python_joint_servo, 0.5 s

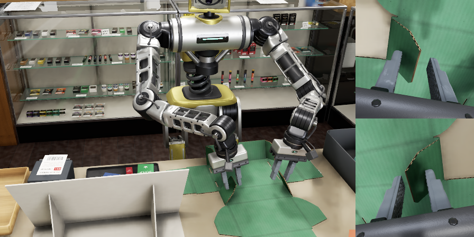R joints 56 10 -60 66 60 -87 43, 511 -15 53, -2 22 -98, 4 -97 -22, 31. L joints 46 26 -45 81 57 -93 38, 502 145 56, 1 -22 -98, 4 -97 22, 36. Torso joints 445. Base. Camera 1477 -344 818, -87 14 -47, 15 99 0
right.servo_j([0.985, 0.167, -1.042, 1.151, 1.046, -1.518, 0.751])
right.gripper.move(0.031)
left.servo_j([0.798, 0.454, -0.783, 1.412, 1.001, -1.623, 0.663])
left.gripper.move(0.036)
torso.move(0.445)
base.move(0.000, 0.000, 0.000)

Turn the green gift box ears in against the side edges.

right.servo_j([1.078, 0.051, -1.127, 0.862, 0.999, -1.615, 0.667])
left.servo_j([0.842, 0.472, -0.873, 1.445, 0.893, -1.742, 0.723])
